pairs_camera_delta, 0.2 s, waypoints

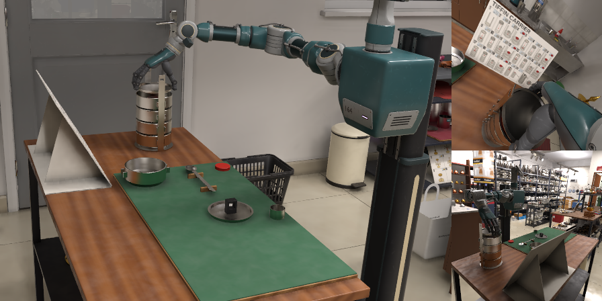R -240 -214 2082, -6 95 30, -95 3 -30, 96, tips 15 -18 119, 21 114 119, 4 114 120, -12 112 119, -28 109 99. Base. Camera 737, 5 -94 -34

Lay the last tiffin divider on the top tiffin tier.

position x=-1 y=+4 z=+2 thumb thumb_x=-1 thumb_y=+15 thumb_z=+4 index index_x=-2 index_y=-10 index_z=+3 middle middle_x=+1 middle_y=-6 middle_z=+2 ring ring_x=+0 ring_y=-2 ring_z=+0 | base forward=+0 left=+0 turn_left=+0.0
